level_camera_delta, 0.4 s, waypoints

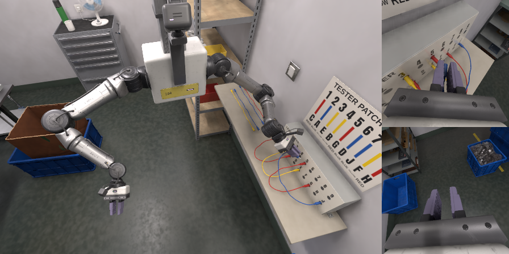R -347 830 215, 4 47 -88, -100 0 -4, 21. L 506 803 477, 68 47 -56, -64 0 -77, 10. Base. Camera 1004, -2 77 64, 100 3 0

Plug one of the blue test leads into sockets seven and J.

L515515448500456500490
